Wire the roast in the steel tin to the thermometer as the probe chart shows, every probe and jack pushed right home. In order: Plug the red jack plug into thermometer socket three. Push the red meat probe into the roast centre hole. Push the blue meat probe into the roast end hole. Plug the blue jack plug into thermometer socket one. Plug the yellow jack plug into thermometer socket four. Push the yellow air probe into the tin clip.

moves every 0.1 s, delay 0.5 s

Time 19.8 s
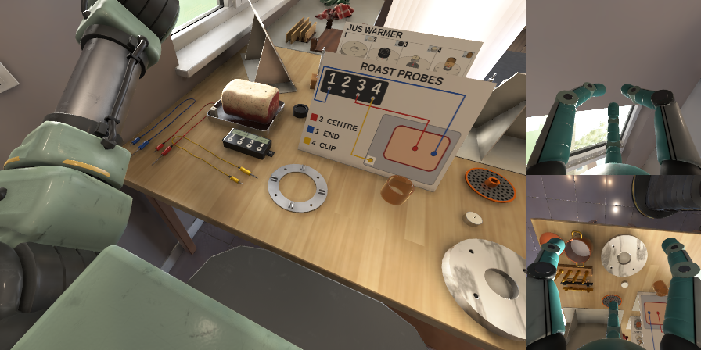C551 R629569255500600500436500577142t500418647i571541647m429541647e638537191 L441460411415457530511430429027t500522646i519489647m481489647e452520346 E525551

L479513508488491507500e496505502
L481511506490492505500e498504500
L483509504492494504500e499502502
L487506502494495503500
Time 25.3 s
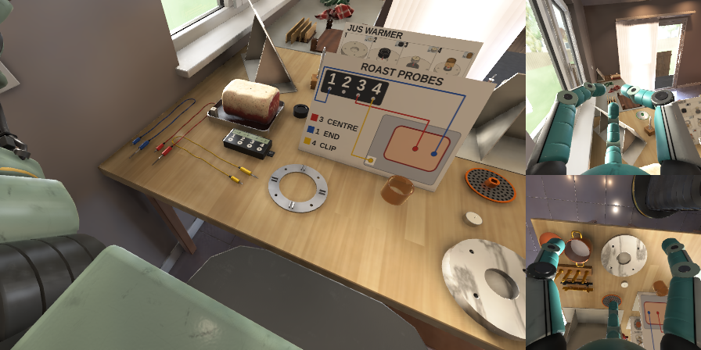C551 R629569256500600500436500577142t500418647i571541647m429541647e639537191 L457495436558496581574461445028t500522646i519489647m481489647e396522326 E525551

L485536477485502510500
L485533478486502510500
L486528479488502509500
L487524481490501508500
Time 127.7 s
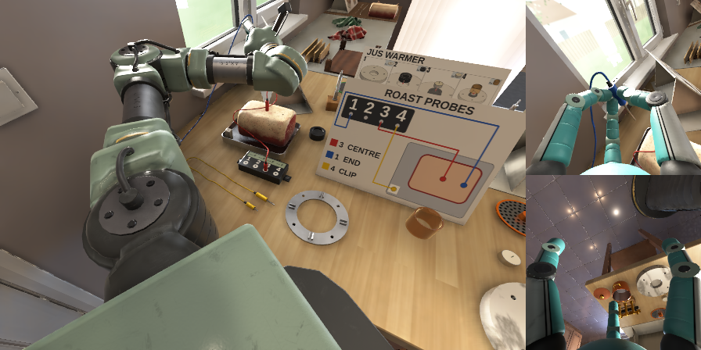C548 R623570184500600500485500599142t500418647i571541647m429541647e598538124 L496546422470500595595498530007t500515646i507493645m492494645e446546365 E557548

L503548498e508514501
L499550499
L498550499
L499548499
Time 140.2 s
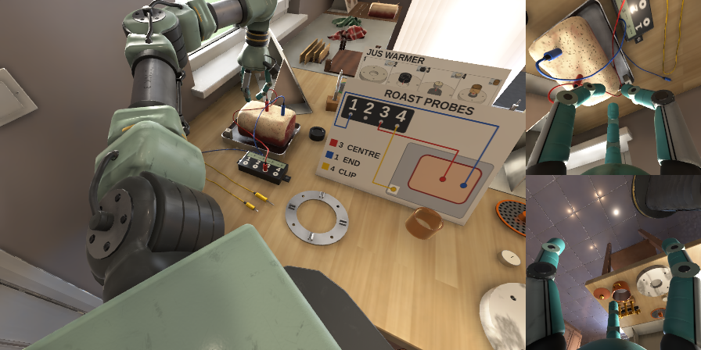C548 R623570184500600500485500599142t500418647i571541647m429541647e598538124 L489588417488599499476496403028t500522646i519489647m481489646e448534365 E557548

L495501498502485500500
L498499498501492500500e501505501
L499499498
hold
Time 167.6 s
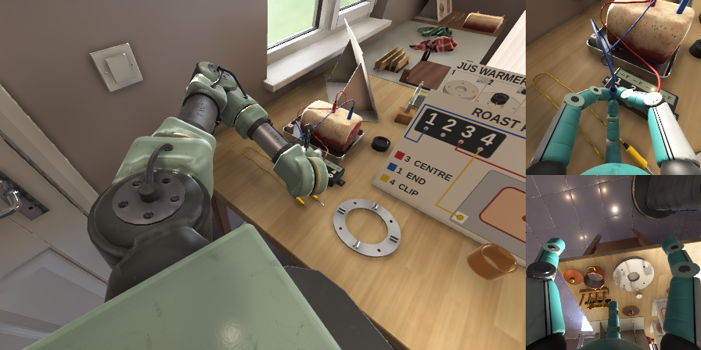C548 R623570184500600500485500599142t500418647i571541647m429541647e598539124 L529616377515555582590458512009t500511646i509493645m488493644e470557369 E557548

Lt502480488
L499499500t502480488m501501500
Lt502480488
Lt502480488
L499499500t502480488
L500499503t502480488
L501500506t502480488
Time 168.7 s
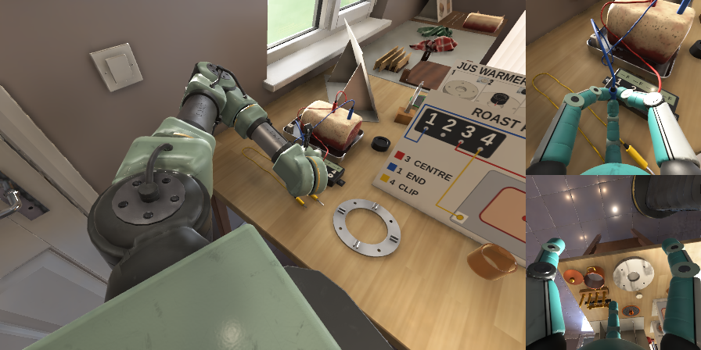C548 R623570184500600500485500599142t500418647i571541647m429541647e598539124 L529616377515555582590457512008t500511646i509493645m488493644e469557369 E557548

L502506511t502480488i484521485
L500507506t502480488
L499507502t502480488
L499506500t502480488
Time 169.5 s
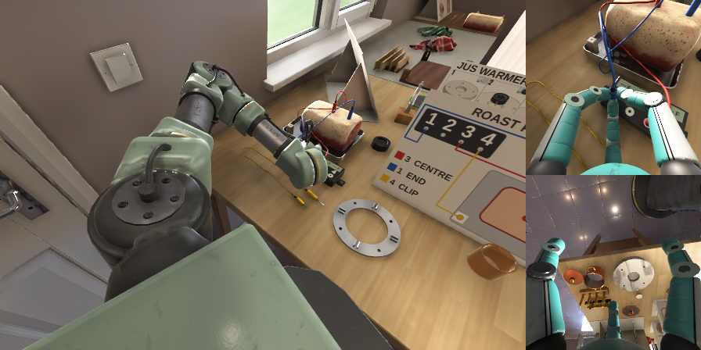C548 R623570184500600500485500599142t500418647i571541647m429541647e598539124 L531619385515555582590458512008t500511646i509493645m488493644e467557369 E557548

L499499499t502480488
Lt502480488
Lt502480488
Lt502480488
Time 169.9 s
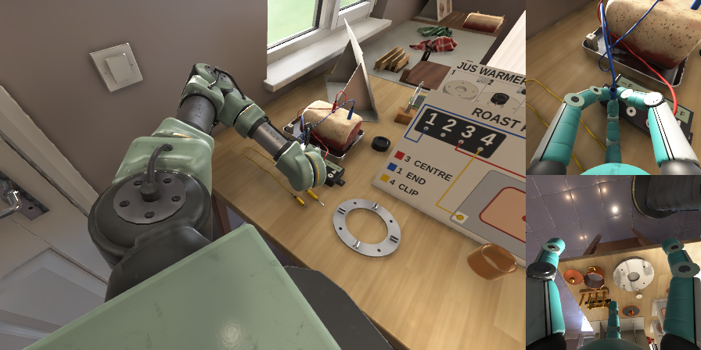C548 R623570184500600500485500599142t500418647i571541647m429541647e598539124 L531622385515555582590457512008t500511646i509493645m488493644e468558369 E557548

L499502500498500501500t502480488
L499504500495500501500t502480488
L499505501492500501500t502480488
L499505501491500501500t502478486i482522482m503502499
L498505501491500502500t502476484i479523479m505503497
L498503501493500502500t502474483i478524477m508505496
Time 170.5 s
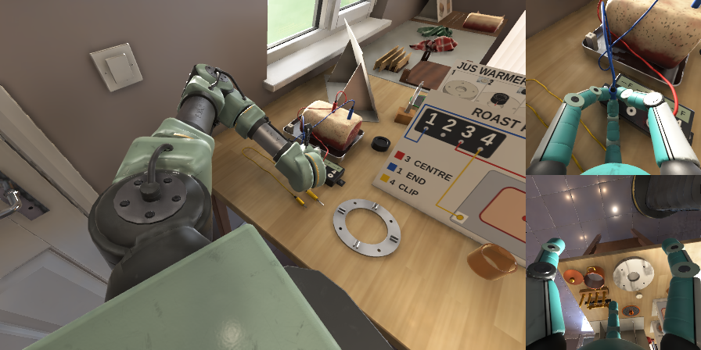C548 R623570184500600500485500599142t500418647i571541647m429541647e598539124 L531622385515555582590458512008t500511646i509493645m488493644e468558369 E557548

L498504500495500501500t502477485i480524480m507504496
Lt502477485
Lt502477485
Lt502477485m506503497
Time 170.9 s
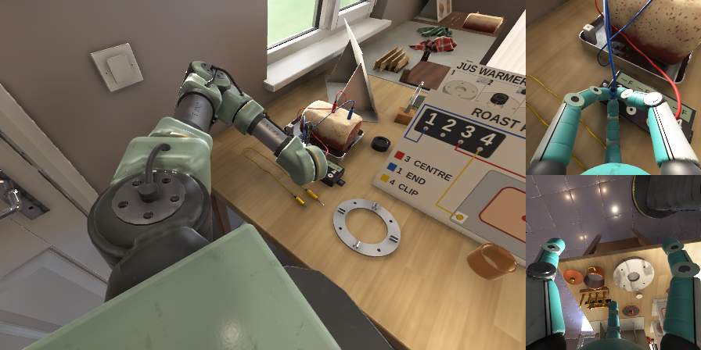C548 R623570184500600500485500599142t500418647i571541647m429541647e598539124 L531623386514563576590460516008t500511646i509493645m489493644e466556369 E557548

L498505499t502476485i480525480m505503497
Lt502476485
Lt502476485i480525479
L498504500t502476485
Lt502476484m504502497
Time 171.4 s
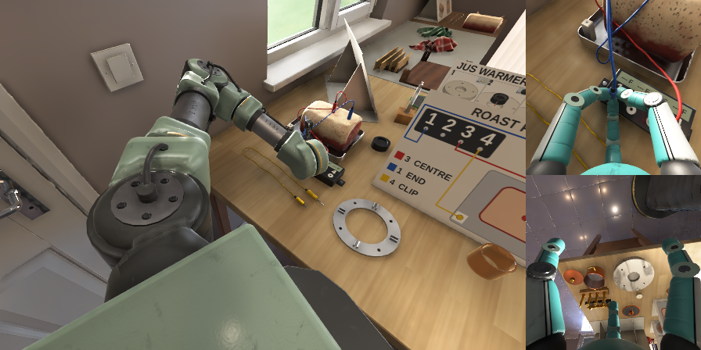C548 R623570184500600500485500599142t500418647i571541647m429541647e598539124 L532623386514566574591461517007t500511646i509493645m490493644e465556369 E557548

Lt502476484
L499499500t501485492i485513489m502501499
L498498500496500501500t500497499i498503499m501500500
L498497500493500502500t500501500i501500500m499500500
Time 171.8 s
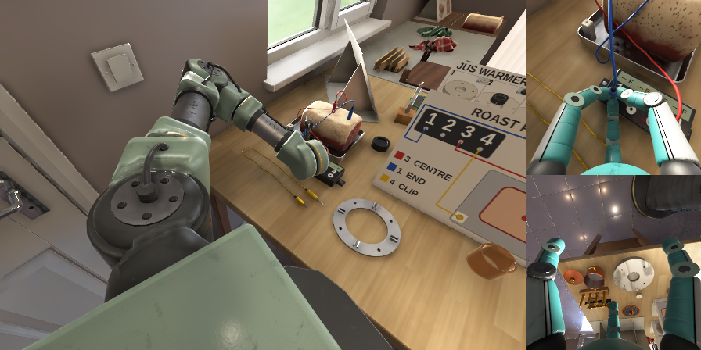C548 R623570184500600500485500599142t500418647i571541647m429541647e598539124 L532623386514566574591461517007t500511646i510494645m490494644e465556369 E557548

L498496501489500502500t500503500i502500500m498499500
L498495502485499503500t500503499i503500499m496498500
L498494503480499503500t500503500i503500500m497498500
L498494503476500504500m499500500
L499494504474500504500m501501500
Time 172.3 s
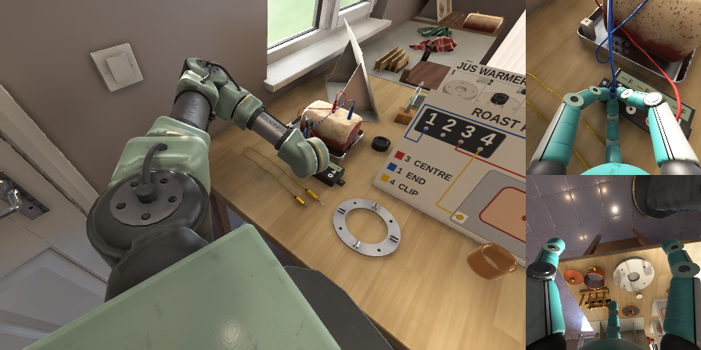C548 R623570184500600500485500599142t500418647i571541647m429541647e598539124 L531623385513569571591463519010t500513646i510492645m490493644e464555369 E557548

L500494504474500504500
L499495504475500504500
L499495503475500504500t500502500i502499500m498499501
L499496502477500504500t500503500i503499501m497498502
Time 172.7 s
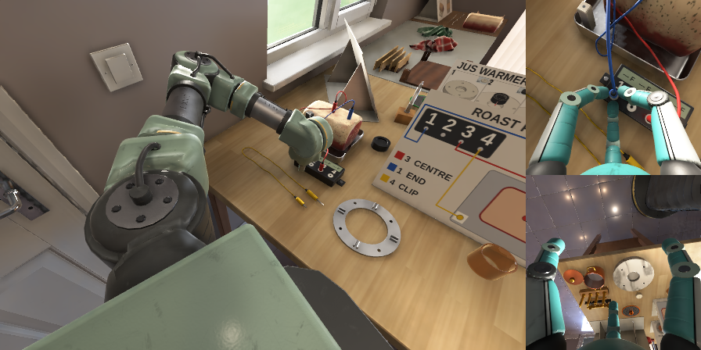C548 R623570184500600500485500599142t500418647i571541647m429541647e598539124 L531622386509584553592473527016t500516646i513492645m486491644e460550369 E557548

L500496502480500504500i503499501m496498502
L500497501484500503500t500502500i502499501
L500498501488500502500m498499501
Lm498499501
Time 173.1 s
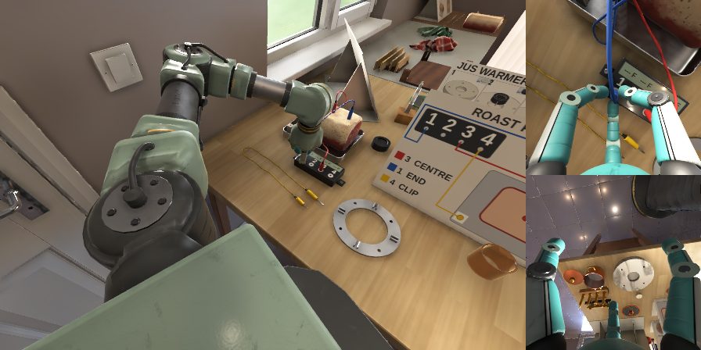C548 R623570184500600500485500599142t500418647i571541647m429541647e598539124 L531621387504597523593488534016t500517646i514491645m487492644e460547369 E557548

Li501499500
hold
L499499499500500500500
hold
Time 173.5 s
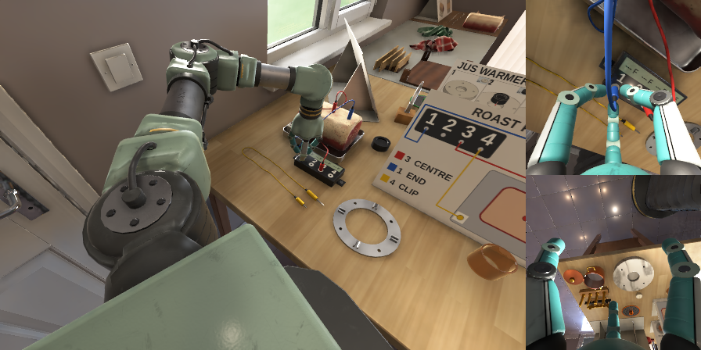C548 R623570184500600500485500599142t500418647i571541647m429541647e598539124 L531620387500600501594500535023t500520646i517490646m484490646e464547369 E557548

hold
L499499500t500496500i496502500m504503500
L500499501
Lt500496500i496502500m504503500
Lt500496500i496503500m505503500
Lt500496500i496503500m505502500
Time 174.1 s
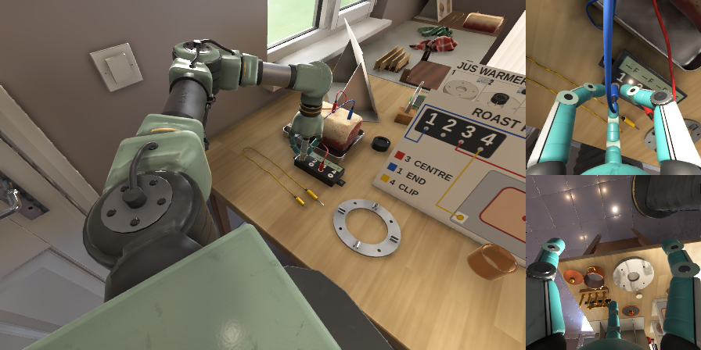C548 R623570184500600500485500599142t500418647i571541647m429541647e598539124 L531621387499600499594501535025t500520646i518490646m483490647e464547369 E557548

Lt500496500i496503500m505503500
Lt500496500i496502500m505503499
Lt500499500i499501500m502501499
Lt500489494i485508491m515509490
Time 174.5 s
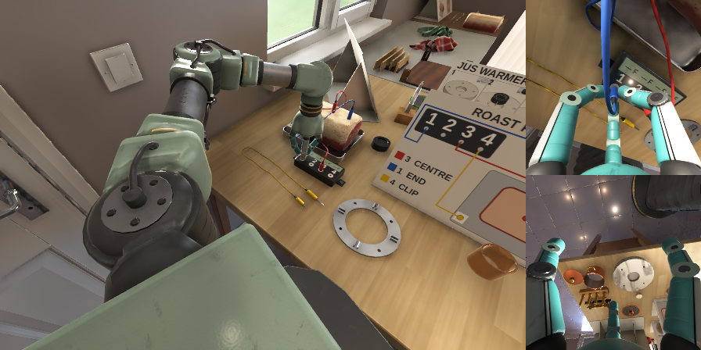C548 R623570184500600500485500599142t500418647i571541647m429541647e598539124 L531621387499600499594501535014t500515646i513492646m487493647e465547369 E557548

Lt500478486i473516478m528516477
Lt500472480i466519468m535520467
Li467519469m534520468
Lt500474482i468518471
hold
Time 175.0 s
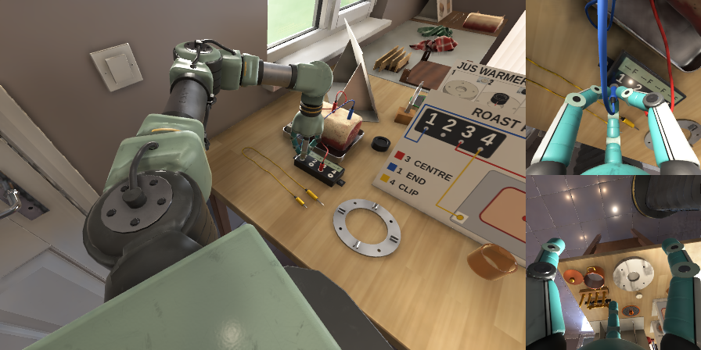C548 R623570184500600500485500599142t500418647i571541647m429541647e598539124 L531620387499600499594501535009t500513647i511494647m490494647e465547369 E557548

L499498499
hold
L499500499
L499501499
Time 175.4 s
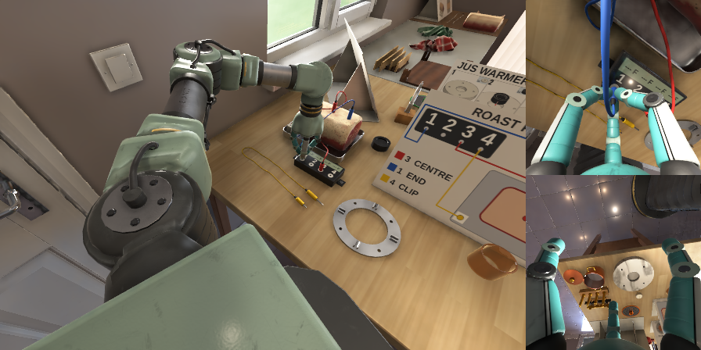C548 R623570183500600500485500599142t500418647i571541647m429541647e597539124 L531621387499600499594501535005t500510645i509495645m491494646e465547369 E557548

L499503499
L499505499
L499507499
L499509499
L498509500i467516471
L498510500
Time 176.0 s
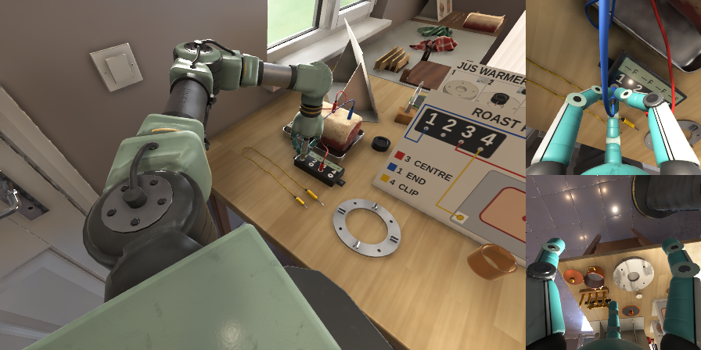C548 R623570184500600500485500599142t500418647i571541647m429541647e598539124 L531621387500600499594501535004t500510645i509495645m491494646e465547369 E557548

hold
hold
hold
hold
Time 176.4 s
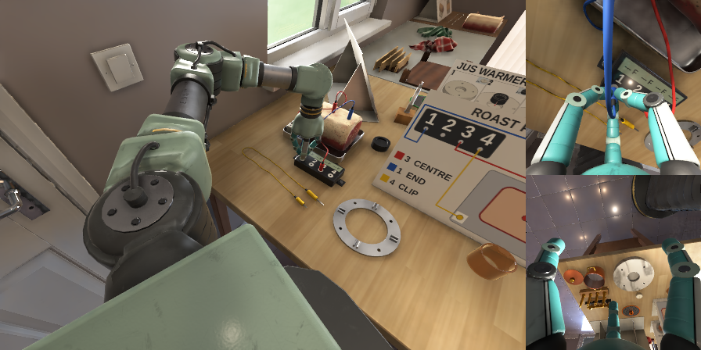C548 R623570184500600500485500599142t500418647i571541647m429541647e598539124 L532622387500600499594500535004t500510645i509496645m491494646e465548370 E557548

L498503499t500487492i482509488m519512487
L498500499t500499500i499500500m501500500
L498497499t500501500i501499500m499499500
L498494499t500502500i502499500m498499500
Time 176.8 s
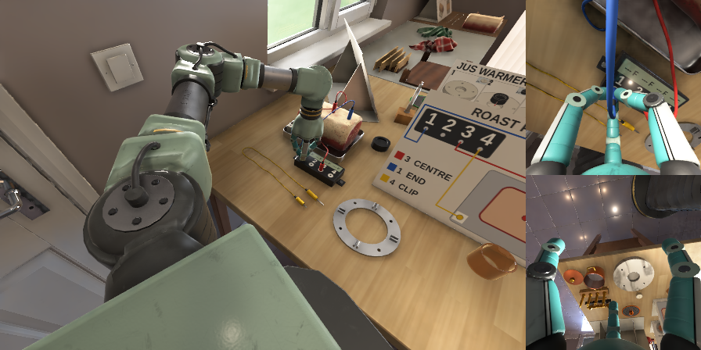C548 R623570184500600500485500599142t500418647i571541647m429541647e598539124 L532623387500600499594501535005t500510645i509495645m491494646e466548370 E557548

L498487499t500503499i502499499m498499499
L499478499t500507500i506496500m492496500
L499469497500498500500t500509501i507496501m492496500
L499463494500495500500t500506501e498483499
L498456490499490500500i503498501e497480499
L497454484499486499500e494479498
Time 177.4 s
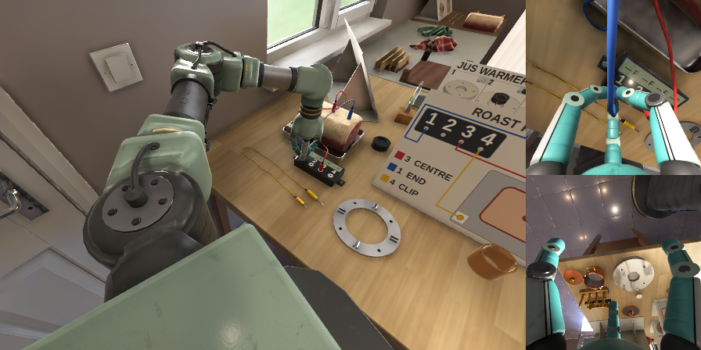C548 R623570184500600500485500599142t500418647i571541647m429541647e597539123 L531621387499600499594501535011t500514645i511494645m489493646e465547369 E557548

L495467472499480499500
L492487459499474500500
L491507452498471500500
L492519451498472500500
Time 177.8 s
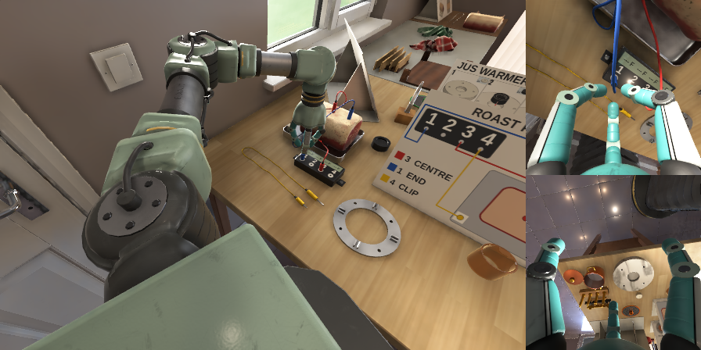C548 R623570184500600500485500599142t500418647i571541647m429541647e598539124 L531608385500600499591501541027t500522646i518490646m481489646e463542369 E557548

L492528454497473500500
L493531457497475500500
L493532463498478500500
L495530470498483499500
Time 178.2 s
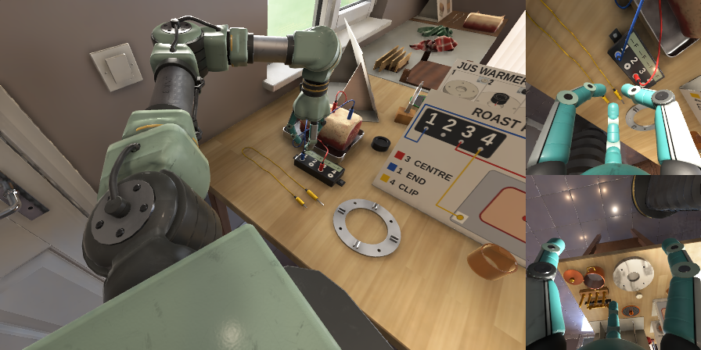C548 R623570184500600500485500599142t500418647i571541647m429541647e598539124 L529601372501600498575500566027t500522646i518490646m481489646e458538368 E557548

L496524479499488499500
L497518486499492500500
L498509493
hold
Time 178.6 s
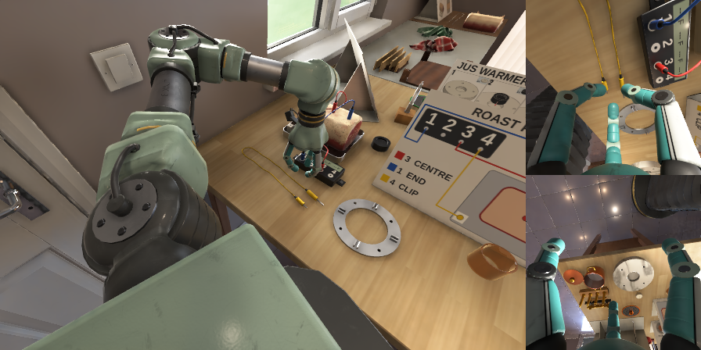C548 R623570184500600500485500599142t500418647i571541647m429541647e598539124 L526613356502600496550503587027t500522646i518490647m481489646e456541368 E557548

hold
hold
L499502499500500499500
L499506498
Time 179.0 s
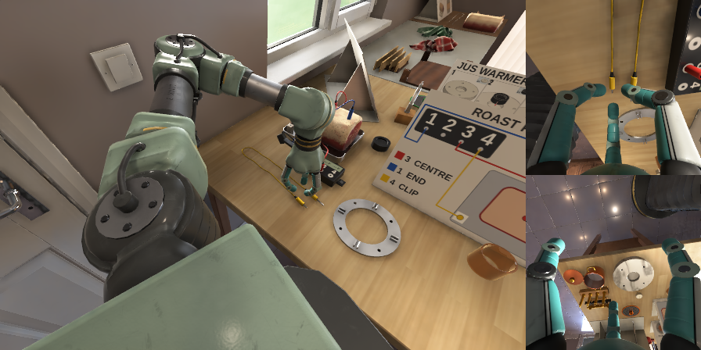C548 R623570184500600500485500599142t500418647i571541647m429541647e598539124 L526620350503600495539504592027t500522646i518490647m481489646e457544368 E557548

L500511496
L500514495
L500515494500499499500e507504501
L500514495e506503501
L499512497
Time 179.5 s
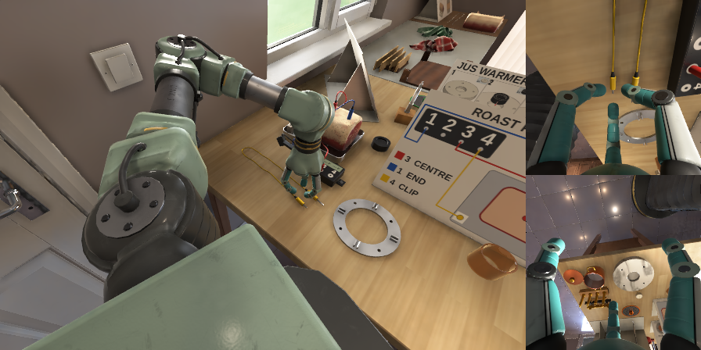C548 R623570184500600500485500599142t500418647i571541647m429541647e598539124 L526622350504600495539503592027t500522646i518490647m481489646e457545368 E557548

L498511499
L498508501
L498507501
L499505501
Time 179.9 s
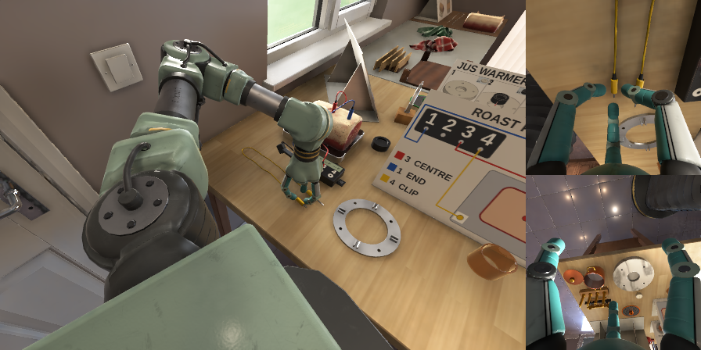C548 R623571184500600500485500599142t500418647i571541647m429541647e598539124 L526627348504600495538503592027t500522646i518490647m481489646e459547368 E557548

L499504500
hold
hold
hold
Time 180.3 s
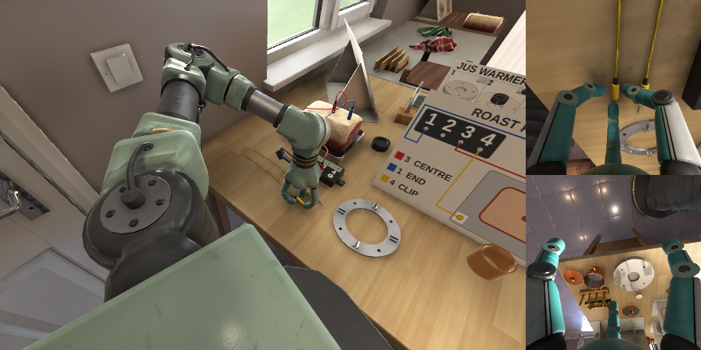C548 R623571184500600500485500599142t500418647i571541647m429541647e598539124 L526631348504600495538503592027t500522646i518490647m481489646e459548369 E557548

Lt500496500i496502500m502502501
hold
Lt500496500i496502500m502502501
Lt500496501i496503500m503502501
Lt500496500i496503500m503502500
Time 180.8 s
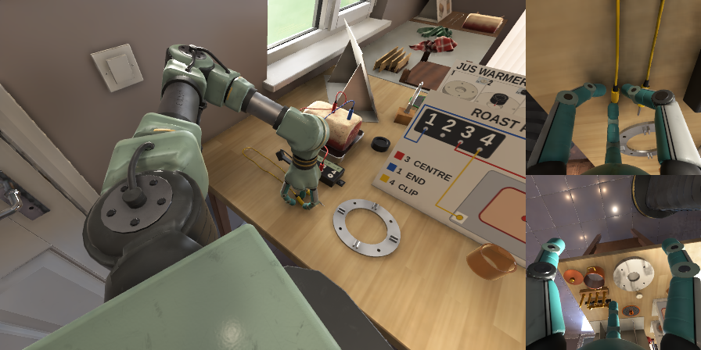C548 R623571184500600500485500599142t500418647i571541647m429541647e598539124 L526632348505600495538503592027t500522646i518490647m482489646e460549369 E557548

Lt500501500i495503500m504503500
Li495502500m504503500
Lt500501500i495503500
Li500500499m505503500
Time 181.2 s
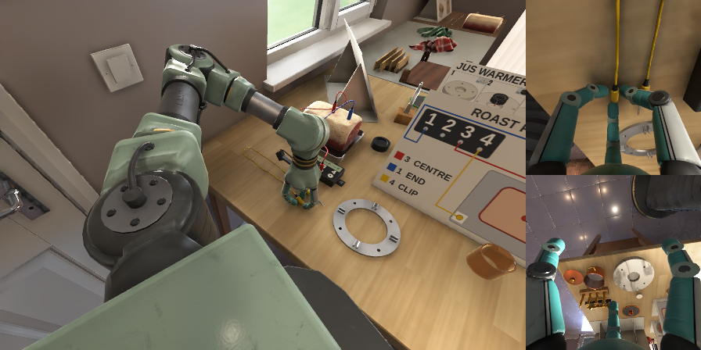C548 R623571184500600500485500599142t500418647i571541647m429541647e598539124 L526632348505600495538503592020t500517647i514492647m483490646e460549369 E557548

Lt500498499i497502498m503502499
Lt500495498i493504496m506504497
hold
hold
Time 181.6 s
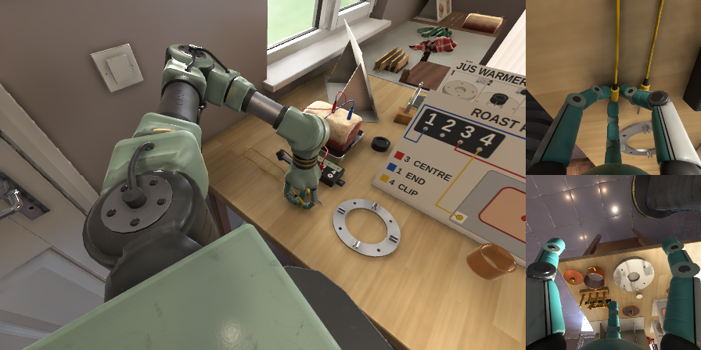C548 R623571184500600500485500599142t500418647i571541647m429541647e598539124 L526632348505600494538503592016t500518647i510494648m484490647e459548369 E557548

Li495504497
hold
hold
hold
hold
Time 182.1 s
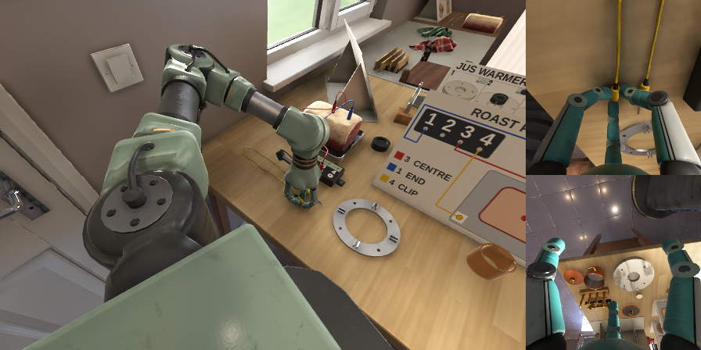C548 R623571184500600500485500599142t500418647i571541647m429541647e598539124 L526632348505600494538503592013t500517646i508495646m485491646e459548369 E557548

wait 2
Lt500492496i491507494m510505496
L498501501t500487494i485511490m516508492
L498500501t500485493i483512488m518510490
L498498501m516509491
L498496501t500485493i484512488m510508495
L498494500t500487493i486513489m508506495
L499491499i487513489
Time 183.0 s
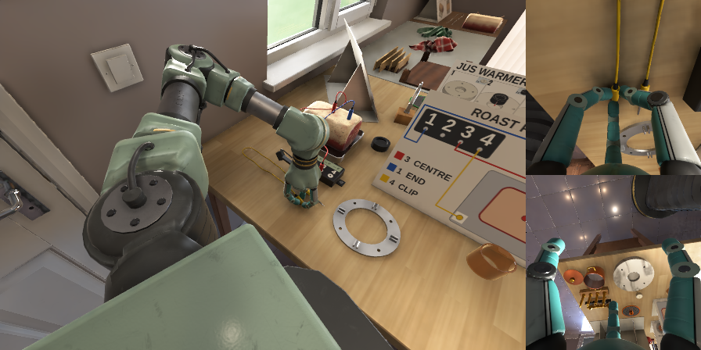C548 R623571184500600500485500599142t500418647i571541647m429541647e598539124 L526632348505600495538503592011t500516646i507495646m487492645e459548369 E557548

L499489499
L499487499i488515488m510506494
L499487500
L499489500
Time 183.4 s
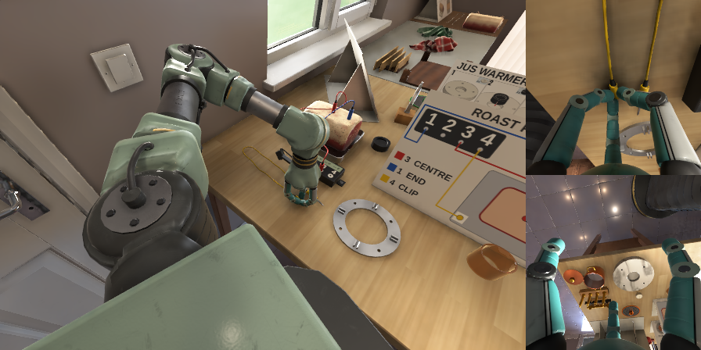C548 R623571184500600500485500599142t500418647i571541647m429541647e598539124 L526631348504600495538503592004t500513645i504495645m491494644e459548368 E557548

L499492500
hold
Li488516488m509506495
hold
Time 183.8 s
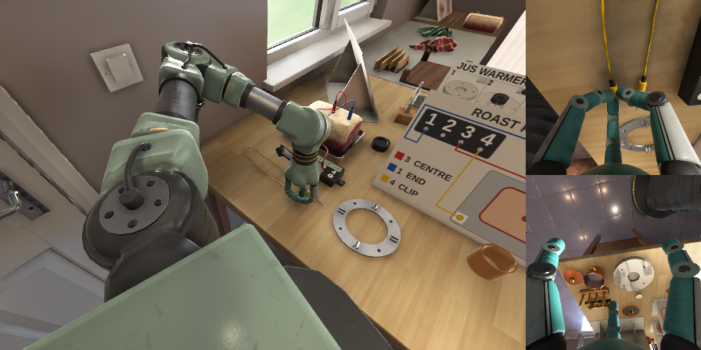C548 R623571184500600500485500599142t500418647i571541647m429541647e598539124 L526627348505600495538503592004t500513645i504495645m491494644e458547368 E557548

hold
L500504499i488517488
L500509499501500501500
L499513499
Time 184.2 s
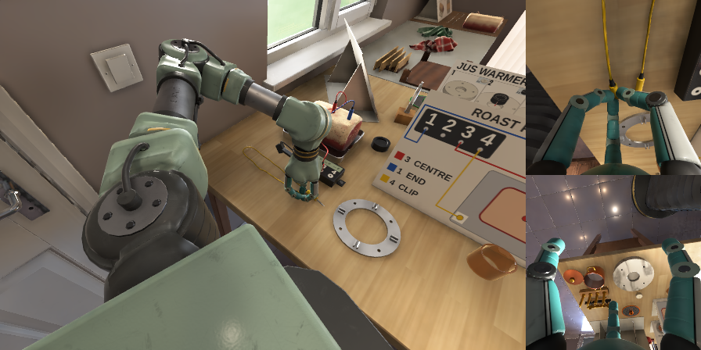C548 R623571184500600500485500599142t500418647i571541647m429541647e598539124 L526625348504600495538503592004t500513645i504495645m491494644e458546368 E557548

L499512499
L499509500t500489494i491516489m505503497
L499506500t500493497i493508494m501501499
L499504500t500498499i498504498
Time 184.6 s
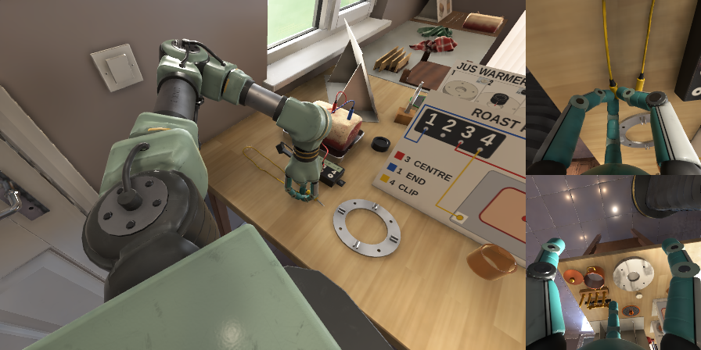C548 R623571184500600500485500599142t500418647i571541647m429541647e598539124 L526627348504600495538503592004t500513645i504496645m491495644e459546368 E557548

Lt500501500i501500500m499500500
Lt500502500i502499500m498499500
Lt500503500i503498500m497498501
Lt500504500i504498500m496498501
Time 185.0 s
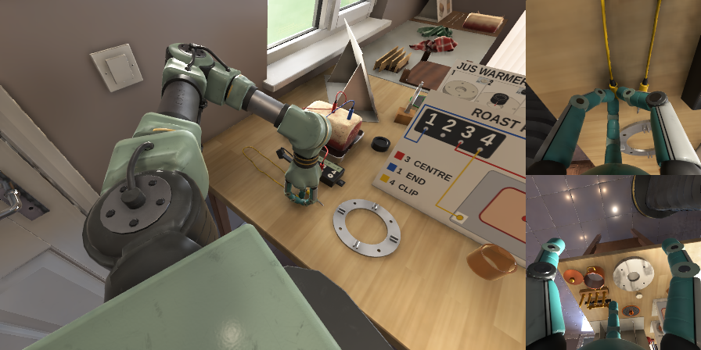C548 R623571184500600500485500599142t500418647i571541647m429541647e598539124 L526631348503600496538503592004t500514645i504495645m491494644e460548369 E557548

Lt500506500i511495500m494497501
Lt500504501i511495501m494497501
Lm495497501
hold
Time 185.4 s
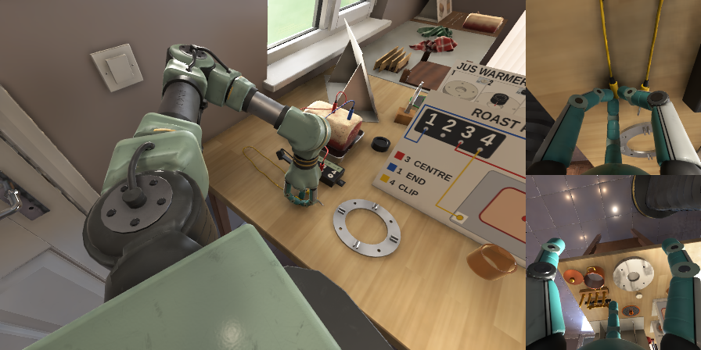C548 R623571184500600500485500599142t500418647i571541647m429541647e598539124 L526632348503600496538503592009t500516645i506494645m489494644e460548369 E557548

Lm498499501
hold
Li501500500
hold
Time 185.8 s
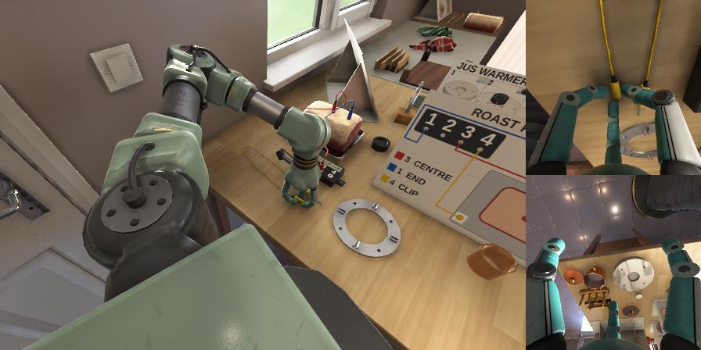C548 R623571184500600500485500599142t500418647i571541647m429541647e598539124 L526632348503600496538503592024t500522646i517489646m483490646e460548369 E557548

L499498499
L499494499
L499489500500499500500
L499486501500494500500
L499486502500488500500
L498489502500484500500
L498492502500484500500
